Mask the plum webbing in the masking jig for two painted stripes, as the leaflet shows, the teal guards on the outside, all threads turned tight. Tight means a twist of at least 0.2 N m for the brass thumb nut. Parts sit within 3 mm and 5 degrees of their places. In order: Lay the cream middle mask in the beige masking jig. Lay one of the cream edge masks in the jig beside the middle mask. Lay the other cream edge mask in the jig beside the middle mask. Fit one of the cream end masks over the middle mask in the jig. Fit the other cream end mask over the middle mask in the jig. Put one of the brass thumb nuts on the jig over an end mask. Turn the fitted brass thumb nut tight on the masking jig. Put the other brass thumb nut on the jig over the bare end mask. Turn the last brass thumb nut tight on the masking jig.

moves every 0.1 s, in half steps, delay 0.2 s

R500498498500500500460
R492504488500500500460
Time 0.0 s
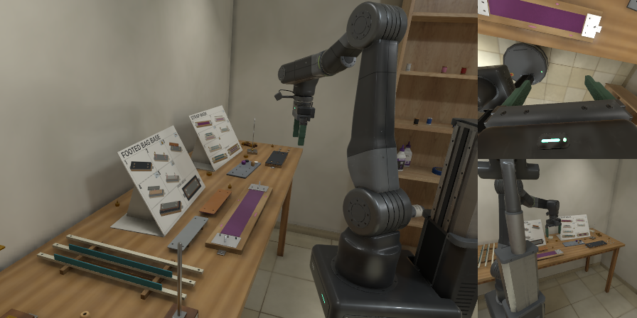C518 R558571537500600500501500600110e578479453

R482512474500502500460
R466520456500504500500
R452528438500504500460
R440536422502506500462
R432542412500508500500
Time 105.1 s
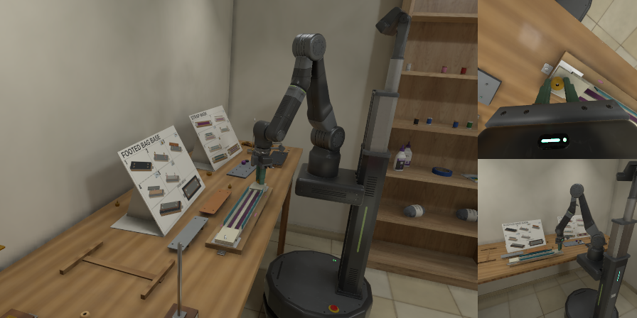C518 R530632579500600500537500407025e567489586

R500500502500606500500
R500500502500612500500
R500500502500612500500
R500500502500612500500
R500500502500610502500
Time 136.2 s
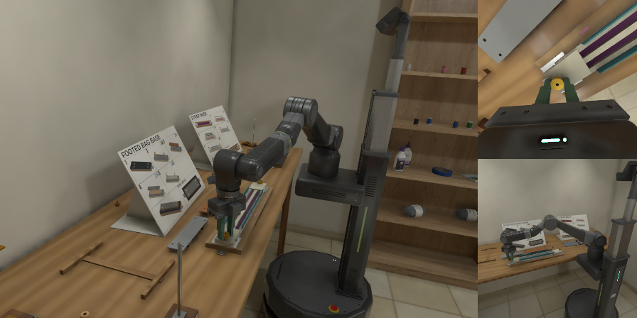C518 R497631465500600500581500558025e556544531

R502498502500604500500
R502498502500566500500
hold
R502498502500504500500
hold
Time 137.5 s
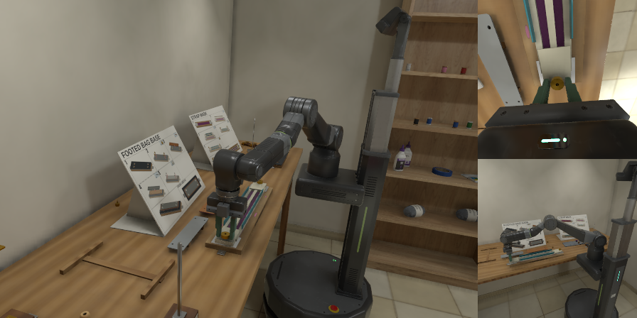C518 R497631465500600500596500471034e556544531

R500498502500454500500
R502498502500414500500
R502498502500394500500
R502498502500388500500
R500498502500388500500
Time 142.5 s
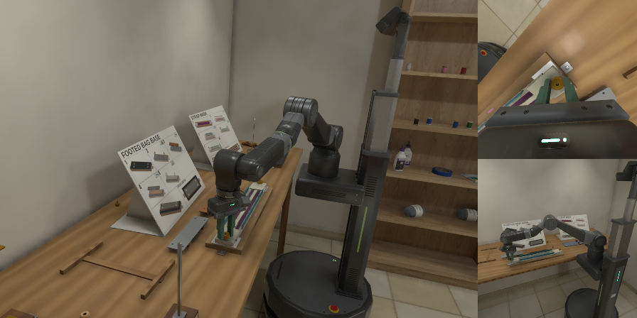C518 R497631465500600500416500446025e556543531

R502498502500610500500
R502498502500610500500
R502498502500612500500
R502498502500612500500
R502498502500612500500
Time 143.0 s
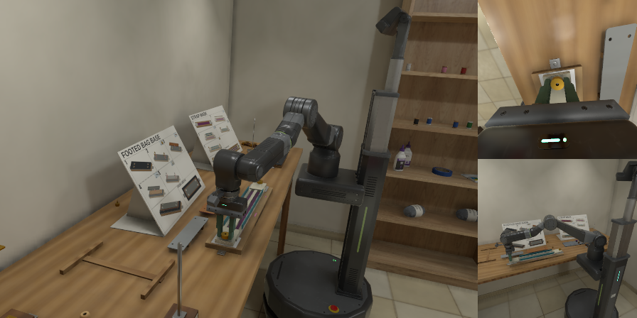C518 R497631465500600500406500535025e556544531

R502498502500610500500
R502498502500610500500
R502498502500612500500
R502498502500612500500
R502498502500612502500
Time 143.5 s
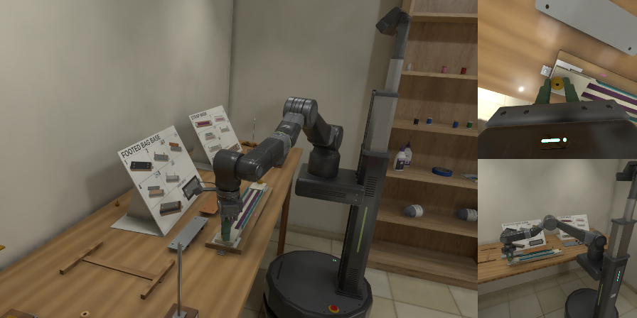C518 R497631465500600500492500600025e556544531

R502498502500612502500
R502498502500610500500
R502498502500610500500
R502498502500612500500
R502498502500612500500
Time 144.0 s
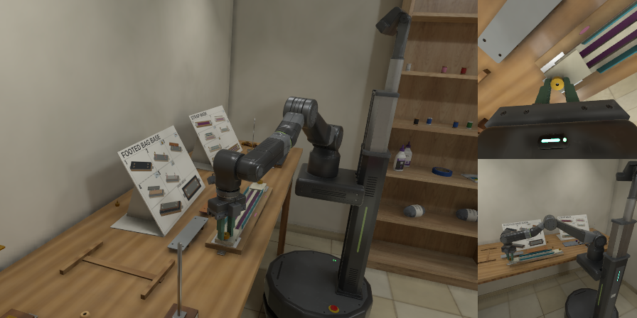C518 R497631465500600500581500558025e556544531

R502498502500604500500
R502498502500566500500
hold
hold
hold
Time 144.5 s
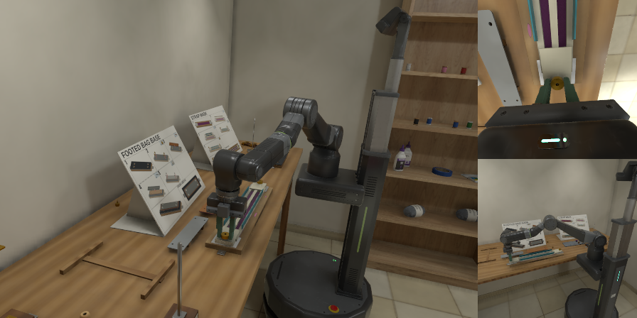C518 R497631465500600500596500473025e556544531

R502498502500500500510
R502498502500500500508
hold
hold
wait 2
R500498502500476500500
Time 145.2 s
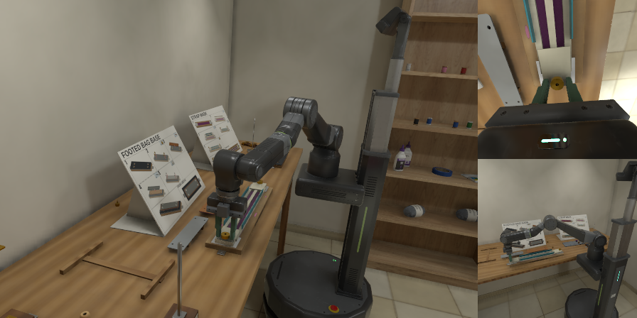C518 R497631465500600500596500472033e556544531

R500498502500432500500
R502498502500400500500
R502498502498390500500
R502498502498388500500
R500498502500388500500
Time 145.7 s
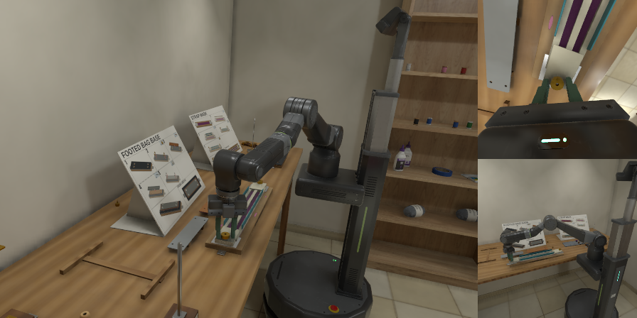C518 R497631465500600501599500514033e556544531

R500498502500390500500
R502500502500390500500
R502498502500390500500
R502498500500388500500
R500498502500388500500
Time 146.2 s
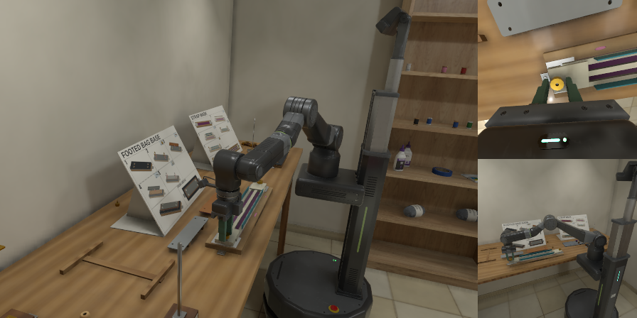C518 R497632465500600500530500596033e556544531

R500500502500388500500
R502498502500390500500
R502498502500390500500
R502498502500388500500
R500498502500388500500
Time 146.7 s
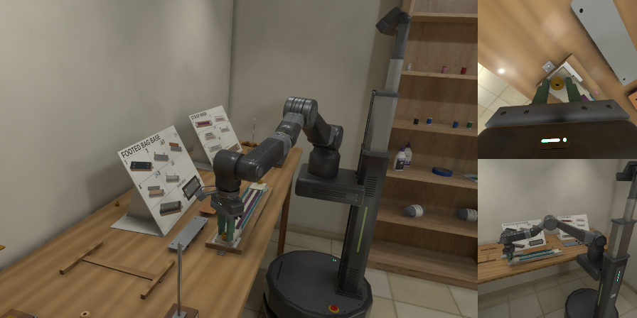C518 R497632465500600500441500581033e556544531

R500498502500390500500
R502498502500390500500
R502498502500388500500
R502498502500388500500
R500498502500390500500
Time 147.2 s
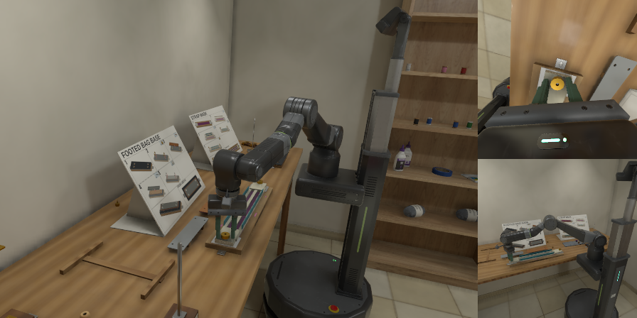C518 R497631465500600500400500492033e556544531

R502500502500390500500
R502498502500388500500
R502498502498388500500
R500498502498390500500
R500498502500390500500
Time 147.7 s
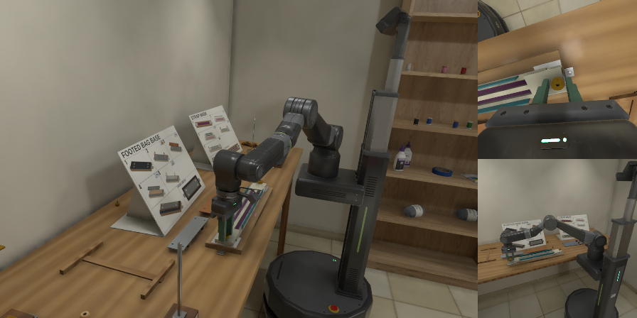C518 R497631465500600501466501406033e556544531

R500498500500388500500
R502498500500388500500
R502498502500414500500
R502498502500458500500
hold
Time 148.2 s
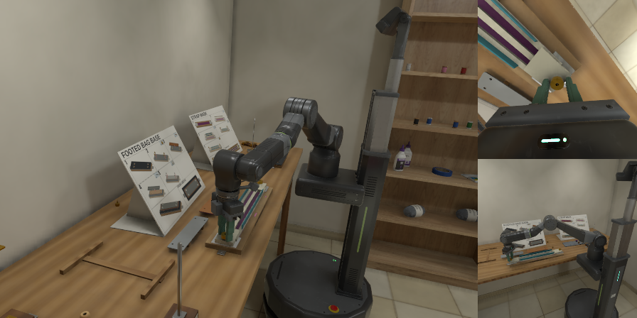C518 R497632465500600500561500421033e556544531

hold
R502498502498500500467
hold
hold
hold
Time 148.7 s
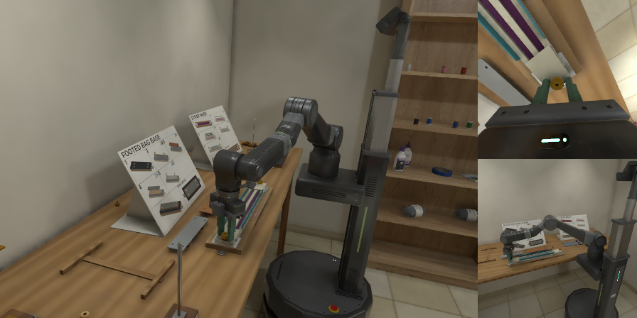C518 R497631465500600500569500428033e556544531

hold
hold
R500498502500524500500
R500498502500568500500
R500498502500600500500
R502498502500610500500
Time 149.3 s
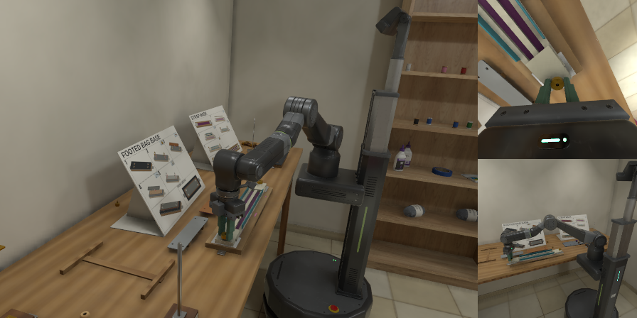C518 R497631465500600500564500423025e556544531

R502498502500612500500
R502498502500612500500
R500498502500612500500
R500498502500610500500
R502498502500610500500
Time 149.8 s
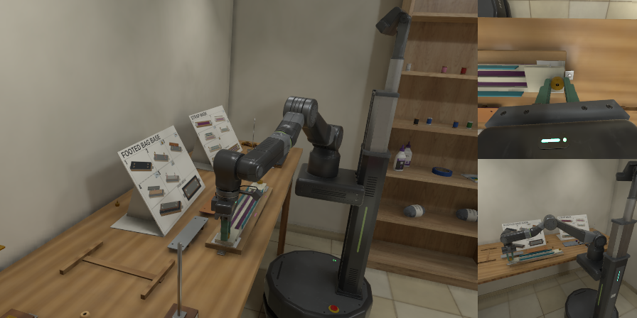C518 R497631465500600500472500404025e556543531

R502498502500612500500
R502498502500612500500
R502498502500610500500
R502498502500610500500
R502498502500612500500
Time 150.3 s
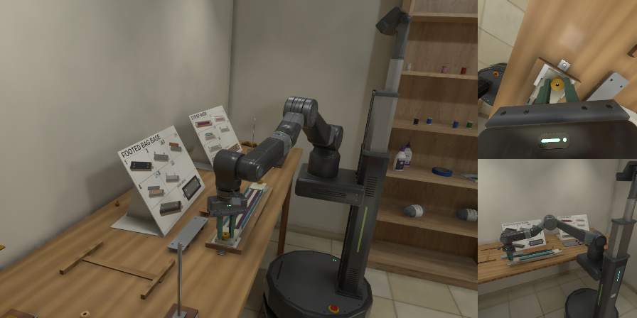C518 R497632465500600500406500465025e556544531

R502498502500612500500
R502498502500612500500
R502498502500612500500
R502498502500610500500
R502498502500610500500
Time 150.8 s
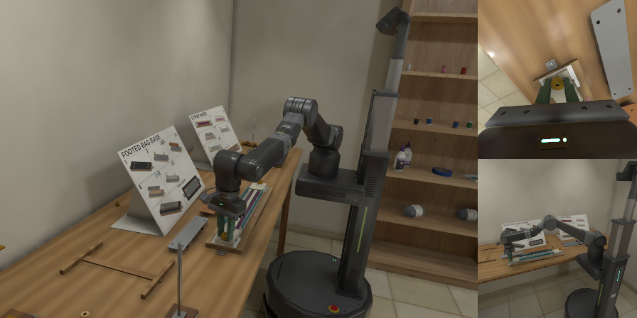C518 R497632465500600500428500570025e556544531

R502500502500612500500
R502498502500612500500
R502498502500612500500
R502498502500610500500
R502498502500610500500
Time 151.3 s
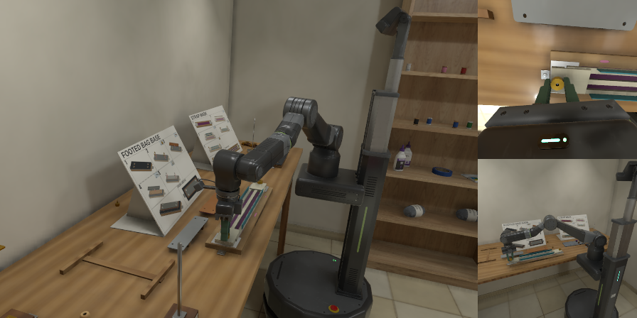C518 R497632465500600500523500597025e556544531

R502498502500612500500
R502500502500612500500
R502498500500612500500
R502498500500610500500
R502498500500586500500
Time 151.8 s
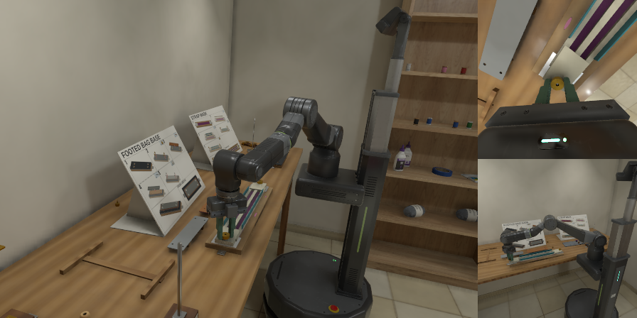C518 R497632465500600500595500531025e556544531

R502498500500544500500
hold
hold
R502498500500498500510
R502498500500498500508
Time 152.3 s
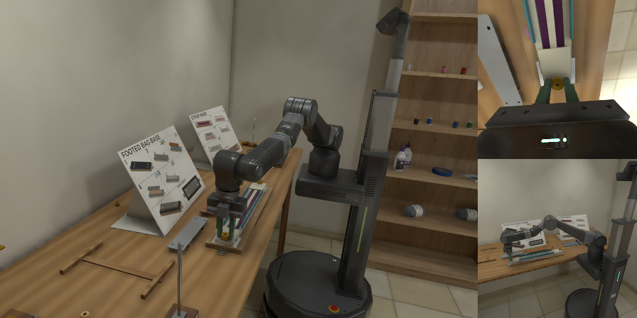C518 R497632465500600500596500471025e556544531

hold
hold
hold
hold
R500498504500492500500
R500498504500454500500
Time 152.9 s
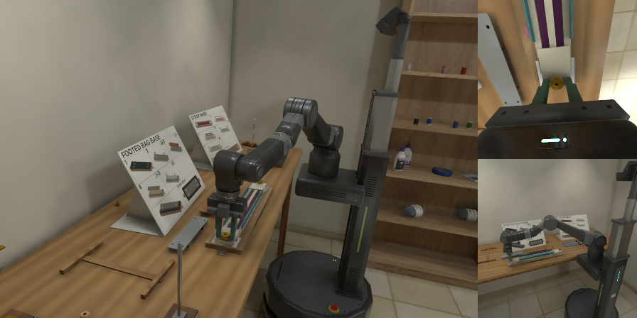C518 R497632465500600500596500472033e556544531

R500498502500414500500
R502498502500394500500
R502500502500390500500
R502498502498390500500
R502498502498390500500
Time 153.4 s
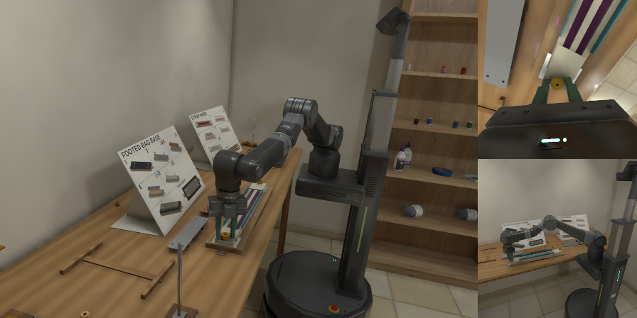C518 R497632465500600501594500534033e556544531

R500498502500390500500
R500498502500390500500
R502498502500390500500
R502498502500390500500
R502498500500390500500
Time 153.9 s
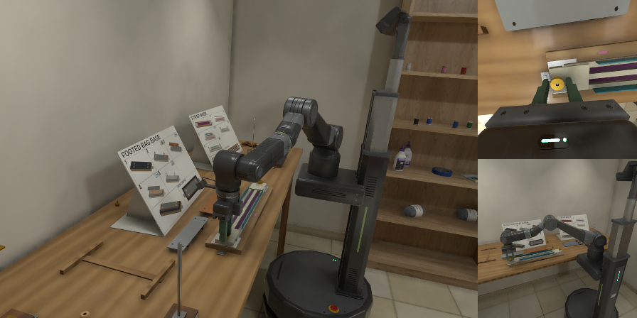C518 R497632465500600500521500598033e556544531

R500498502500390500500
R500498502500390500500
R502498502500392500500
R502500502500392500500
R502498502500390500500
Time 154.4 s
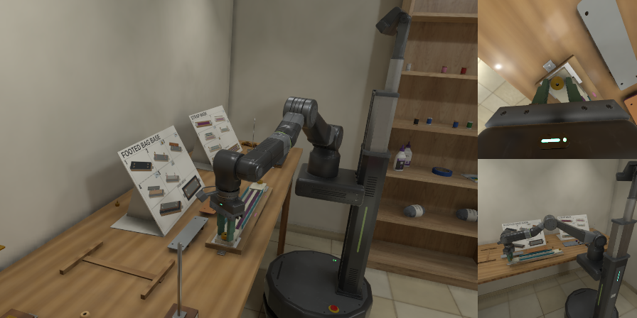C518 R497632465500600500428500569033e556544531

R500498502500390500500
R500498502500398500500
R502500502500434500500
hold
hold
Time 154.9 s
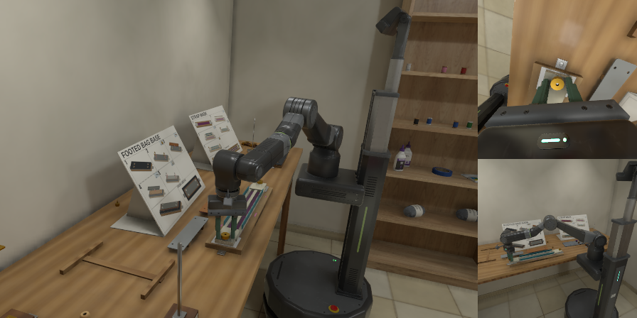C518 R497632465500600500401500487033e556544531

R500498502500500502467
hold
hold
hold
hold
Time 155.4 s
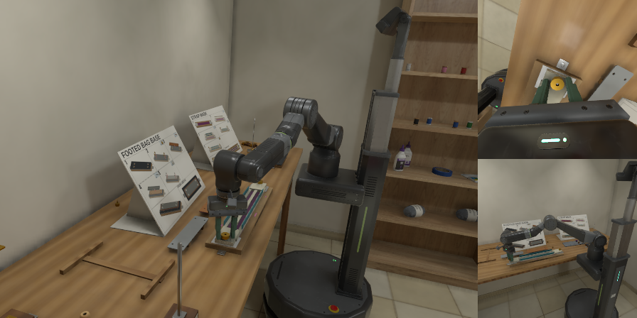C518 R497632465500600500403500476033e556544531

hold
R502498502500508500500
R502498502500542500500
R502498502498580500500
R502498502498600500500
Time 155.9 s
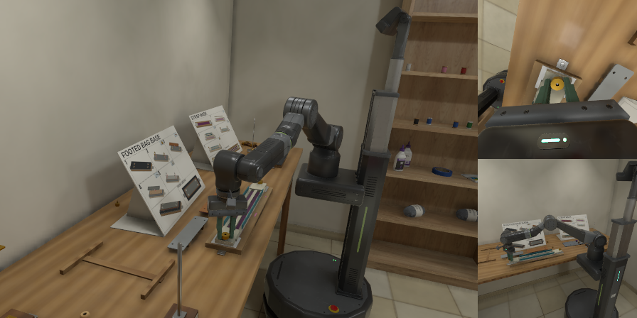C518 R497632465500600500402500482025e556544531

R502498502500604500500
R502498502500604500500
R502498502500602500500
R502498502500602500500
R502498502500604500500
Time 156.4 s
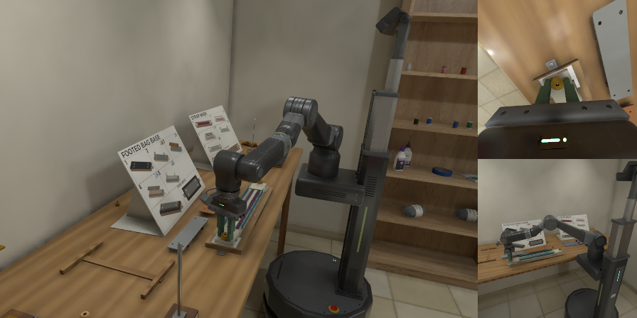C518 R497632465500600500426500567025e556544531

R502498502500604500500
R502498502500604500500
R502498502500604500500
R502498502500604500500
R502498502500604500500
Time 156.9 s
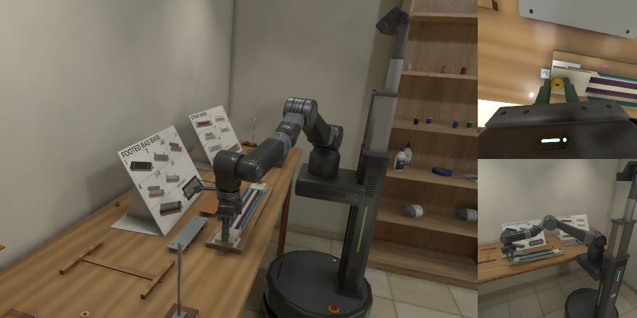C518 R497632465500600500512500599025e556544531

R502498502500596500500
R502498502500562500500
hold
hold
R500498502500502502500
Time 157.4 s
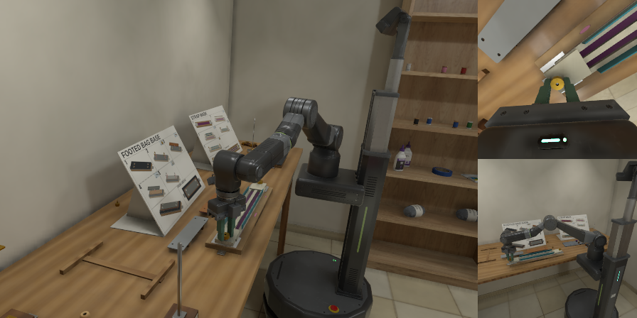C518 R497632465500600500576500565026e556544531

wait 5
R500498502500500500510
hold
hold
hold
R502498502
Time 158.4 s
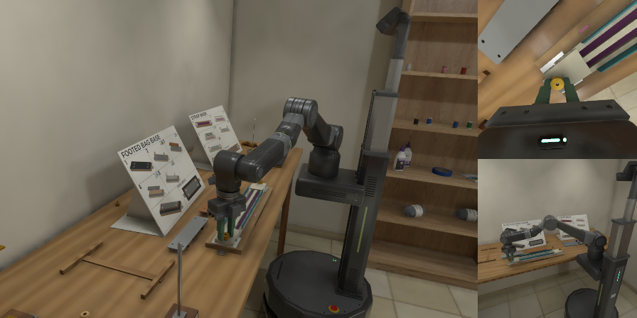C518 R497632465500600500576500565026e556544531

hold
R502486502500500500508
R502466502
R502442502498500500540
R502422502500500500540
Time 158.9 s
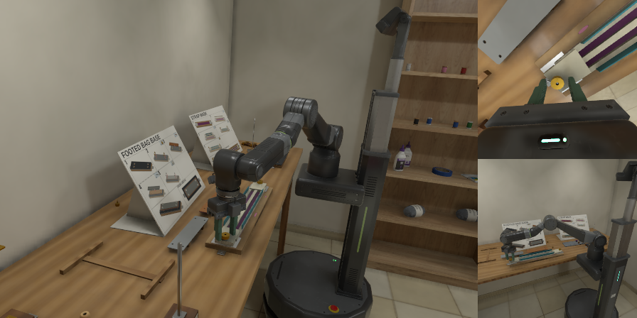C518 R497630465500600500576500565044e556544531

R500414502500500500540
R502422502500500500526
R502440502
R502462502
R500480502
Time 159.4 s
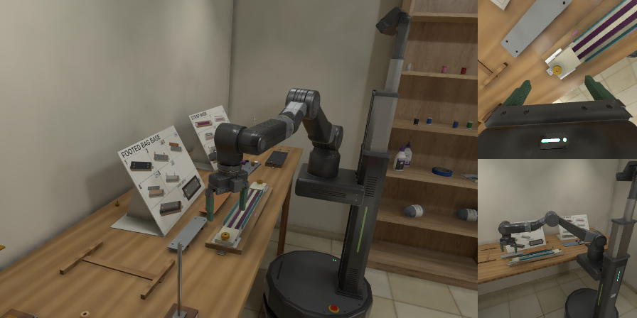C518 R497611465500600500576500565110e558537534

R500490502
hold
hold
hold
hold
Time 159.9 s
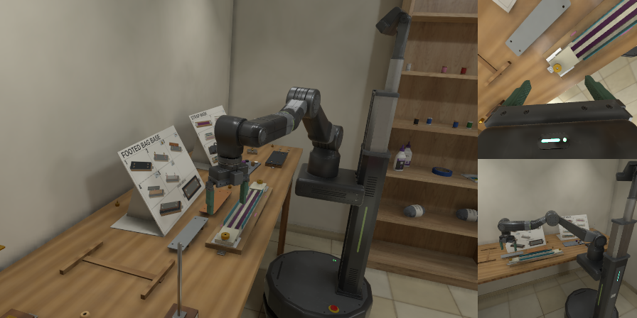C518 R497607465500600500576500565110e558536534

hold
hold
hold
hold
hold
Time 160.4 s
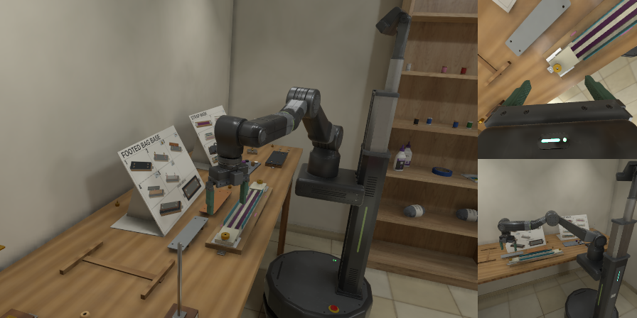C518 R497607465500600500576500565110e558536534

done
